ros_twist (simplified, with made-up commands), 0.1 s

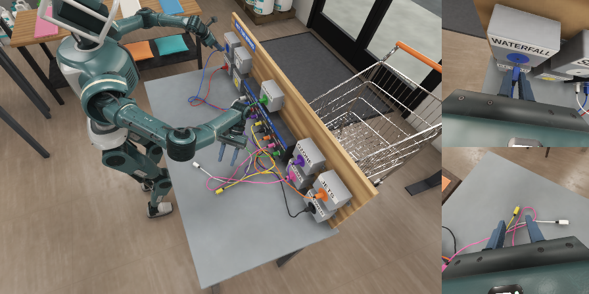R 398 -443 984, -44 -47 -77, -73 69 0, 42. L 617 223 1035, 65 0 -76, -1 -100 0, 14. Base. Camera 190 -927 1824, 20 54 -82, 94 -35 1

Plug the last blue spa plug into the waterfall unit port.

right_twist: {linear: {x: 0.000, y: 0.000, z: 0.000}, angular: {x: 0.00, y: 0.00, z: 0.00}}
right_gripper: {position: 0.042}
left_twist: {linear: {x: 0.023, y: 0.002, z: 0.000}, angular: {x: -0.08, y: 0.03, z: 0.09}}
left_gripper: {position: 0.000}
cmd_vel: {linear: {x: 0.000, y: 0.000}, angular: {z: 0.00}}
